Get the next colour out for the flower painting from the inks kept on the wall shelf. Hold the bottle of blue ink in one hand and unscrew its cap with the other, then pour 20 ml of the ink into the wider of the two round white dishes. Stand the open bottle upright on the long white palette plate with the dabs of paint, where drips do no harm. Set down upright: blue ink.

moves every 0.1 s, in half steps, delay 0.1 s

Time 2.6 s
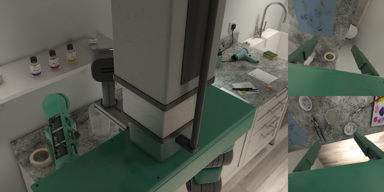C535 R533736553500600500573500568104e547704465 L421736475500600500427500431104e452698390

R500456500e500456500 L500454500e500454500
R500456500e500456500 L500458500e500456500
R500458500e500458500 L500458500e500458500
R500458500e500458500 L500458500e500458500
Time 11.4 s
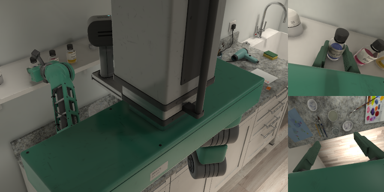C535 R533715553500600500573500568104e548683465 L386667528435531569573500569038e452682400

L506484495
L514478486
L530474470
L545480451
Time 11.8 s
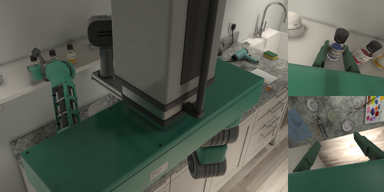C535 R533715553500600500573500568104e547683465 L388664525435531569573500569038e453682398

L561484433
L574490420
L577492417
L571496422
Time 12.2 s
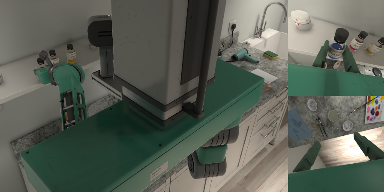C535 R533716553500600500573500568104e547683465 L401661511435531569573500568038e459690388

L557498437
L539498457
L522498476
L511500491
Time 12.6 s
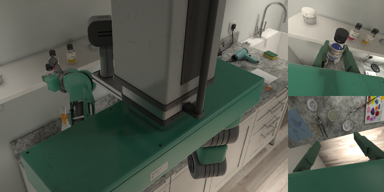C535 R533715553500600500573500568104e547683465 L409661502435531569573500569038e462693381

L503500497
hold
hold
B500498500
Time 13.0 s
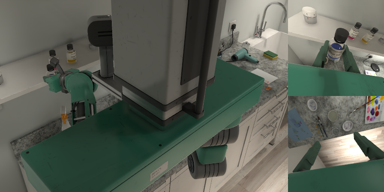C535 R533715553500600500573500568104e547683465 L410661502435531569573500569038e463694380

B500494500
B500487500
B500479500
B500472500
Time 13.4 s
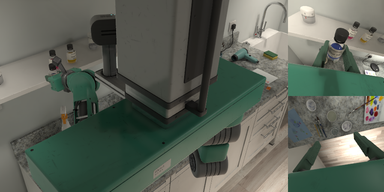C535 R536716556500600500573500568104e551683469 L414661505435531569573500569038e466694383

B500465501
B500459501
B500452501
B500446500
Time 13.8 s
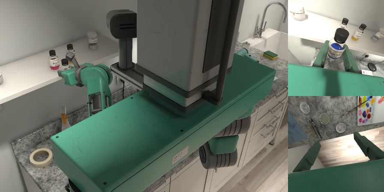C535 R548716568500600500573500569104e563683480 L425661516435531569573500569038e478694394

B500442500
B500438501
B500434501
B500430501
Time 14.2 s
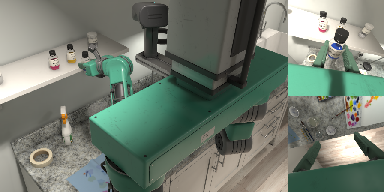C535 R566716585500600500573500569104e581683497 L443661533435531569572500569038e497694412

B500427501
B500425501
B500424501
B500424501
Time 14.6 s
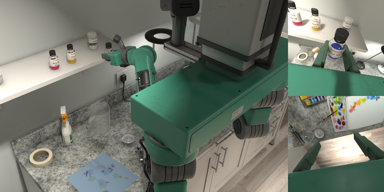C535 R588715607500600500572500569104e603683519 L466661554434531569572500569038e519694433

B500424501
B500425501
B500426501
R500500500 B500428500
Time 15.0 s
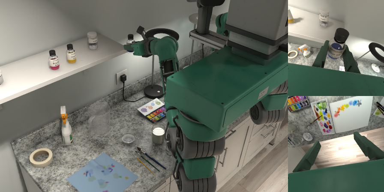C535 R610715628500600500572500569104e625683540 L488661575434531568572500569038e542694454

B500432500
B500435501
B500439501
B500444501
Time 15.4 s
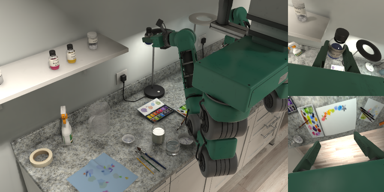C535 R629715647500600500572500569104e645683559 L507661594434531568572500569038e561694473

B500450500
B500455501
B499460500
B499468500
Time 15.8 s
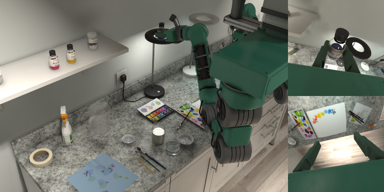C535 R643715660500600500572500569104e659683572 L521661607434531568572500570038e575694486

B500475500
B500482501
B500489501
hold
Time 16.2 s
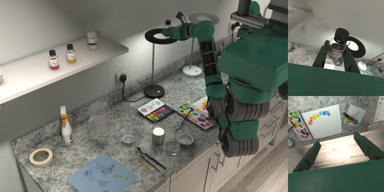C535 R649715666500600500572500569104e665683578 L527661613434531568572500570038e581694492

hold
hold
hold
hold
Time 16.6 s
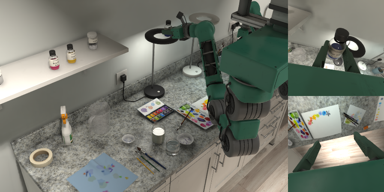C535 R649715666500600500572500569104e665683578 L527661612434531568572500570038e581694492

R493502495500500500460 L502508499
R485506489500502500460e499500496 L505518496e502518496
R469510476500502500460 L508536494
R456516466500504500500 L511548491
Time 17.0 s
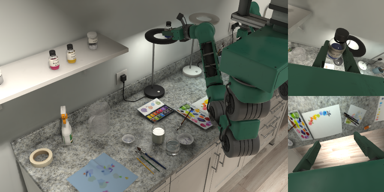C535 R646717664500600500572500569104e664684576 L527664612434531568572500570038e582696491

R437518453500504500500 L515568487
R428524446500504500460 L520586483
R420526439500504500460 L523600481
R416528437500506500464 L524608479
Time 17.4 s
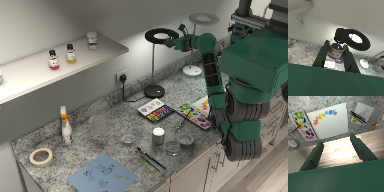C535 R633720654500600500574499567071e661689570 L531679609434531568572500570038e584704483

R413528434498506501500 L523616478
R415526436498506501500 L526616478500502500500
R415528436498506501500 L526614478
R415528436500506500500 L526614478
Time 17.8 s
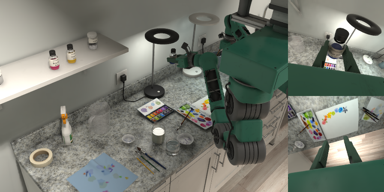C535 R617726642500600500577500564044e658695563 L536701605434531569572500569038e586712472

R415528436500506500500 L526614478
R415528436500506500500 L526614478
R415528436498506501500 L523614478
R413526437498506501500 L523616478
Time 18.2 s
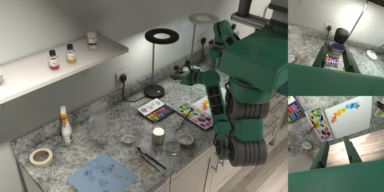C535 R601731629501600500580499561044e655701559 L541723601434531569572500569038e587718464

R413526437498506501500e480514485 L526616478e502514477
R416526437500506500500e479506484 L526614478500502500500e502516472
R416526435500506500500e478508487 L524606479e500508482
R416526435 L522602479
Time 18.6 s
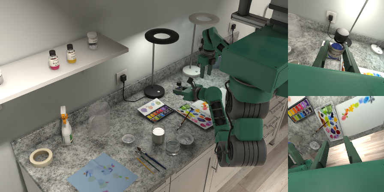C535 R585736617501600500582499557044e651703557 L546745596435531569573500569038e587721458

R415518433500504503500 L518578485
R418516433 L514564488
R418512428 L511544491
R420508426 L506528495
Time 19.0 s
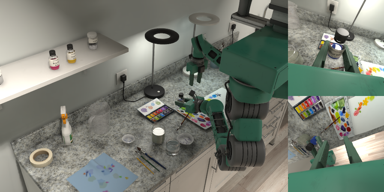C535 R569740604500600500583500556044e644706555 L549758594435531569573500568038e587723457

R425508430e465496490 L503514497
R434512438e468498490
R449518454
R460526465
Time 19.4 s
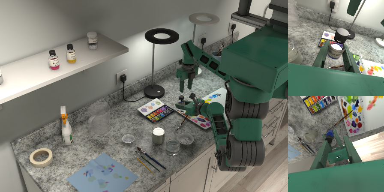C535 R556742592500600500583500556044e638706553 L549760593435531569573500568038e587724456

R478530480
R488534489
R497534497
R500528500
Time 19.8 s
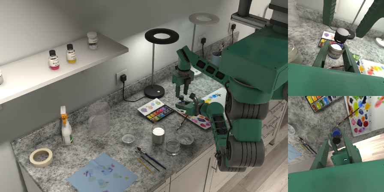C535 R553748589500600500583500556044e637709553 L549760593435531569573500568038e587724456

R500520500
R501514502
hold
hold
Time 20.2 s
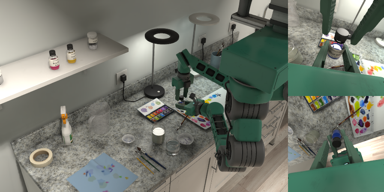C535 R553751589500600500583500556044e637710553 L549760593435531569573500568038e587724456

R500500500
hold
hold
R500500500500500500471
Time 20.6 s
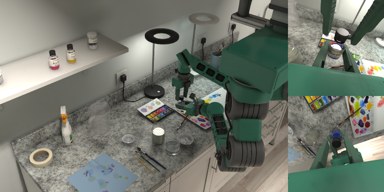C535 R553751589500600500583500556044e637710553 L549760593435531569573500568038e587724456

hold
hold
hold
hold
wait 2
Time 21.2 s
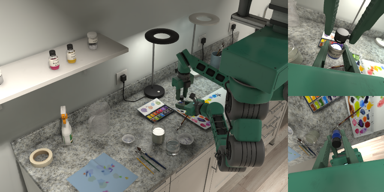C535 R553751589500600500583500556028e637710553 L549760593435531569573500568038e587724456

hold
hold
hold
hold
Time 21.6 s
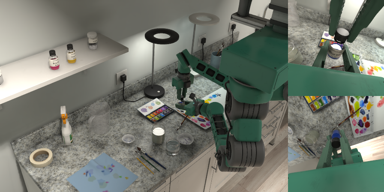C535 R553751589500600500583500556024e637710553 L549760593435531569573500569038e587724456

hold
R499500498500494500500
R499498498500482500500
R499498498500462500500
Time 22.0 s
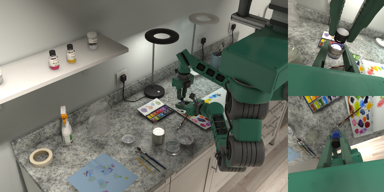C535 R553751589500600500582500557023e637710553 L549760593435531569572500569038e587724457

R500498500500434500500
R500500500500408500500
R500498500500390500500
R500498500500380500500
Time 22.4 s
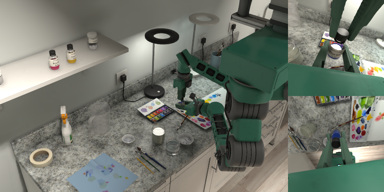C535 R553751589500600500550500587023e638708552 L549760593434531569572500569038e587724457

R500498500500376500500
R500500500500376500500
R500498500500378500500
R498498501501378502500
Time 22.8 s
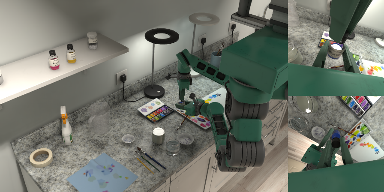C535 R553751589500600499472501596023e638705552 L549760593435531569573500568038e587724456

R498498501501378502500e503478497
R500498500501378502500 Le499504498
R498498501501378502500e505476496 Le500508497
R500500500501378502500
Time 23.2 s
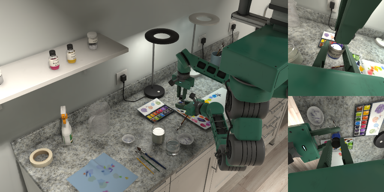C535 R553751589500600500411500546023e639702552 L549759594435531569573500568038e587724456

R498496501501378502500
R498498501501376502500
R498498501501376502500
R498496501501378502500
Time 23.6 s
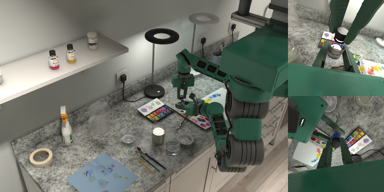C535 R553751589501600500405501468023e639698552 L549760594435531569573500568038e587724456

R498496501501378502500
R497496500500376500500
R497498500498376501500e500494500
R497498500498378501500e500502500
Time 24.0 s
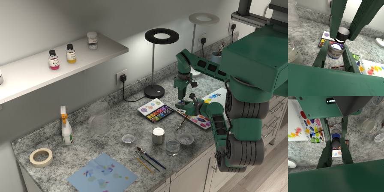C535 R553751589501600500457501410023e639696552 L549760593435531569573500569038e587724456

R497496500498378501500
R497496500498378501500e500504500 Le500498500
R497496500498378501500
R499496498498376501500e500504500 Le500496500
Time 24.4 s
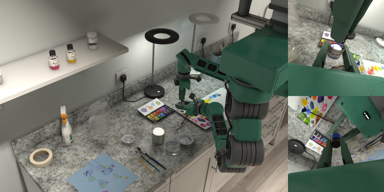C535 R553751589501600500535500406023e639696552 L549760593435532569573500569038e587724456

R499494498498378501500
R499494498500382500500e500504500 Le500496500
R499494498500396500500
R499496498500416500500
